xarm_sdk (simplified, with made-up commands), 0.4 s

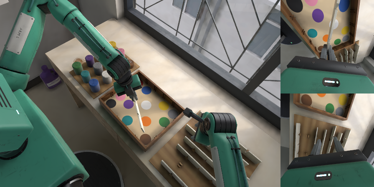R 559 -301 205, 14 22 -97, 89 39 21, 44. L 492 1 178, 16 -26 -95, 85 -46 27, 5. Base. Camera 191 -337 935, 38 38 -85, 73 -68 2
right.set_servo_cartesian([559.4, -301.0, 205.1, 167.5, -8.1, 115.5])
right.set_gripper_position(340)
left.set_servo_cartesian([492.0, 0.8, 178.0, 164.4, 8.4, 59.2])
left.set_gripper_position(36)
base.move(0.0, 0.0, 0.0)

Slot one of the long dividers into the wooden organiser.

right.set_servo_cartesian([600.3, -361.7, 192.7, 175.5, -3.6, 100.1])
right.set_gripper_position(294)
left.set_servo_cartesian([486.3, 0.3, 170.2, 172.5, 5.1, 74.4])
left.set_gripper_position(0)
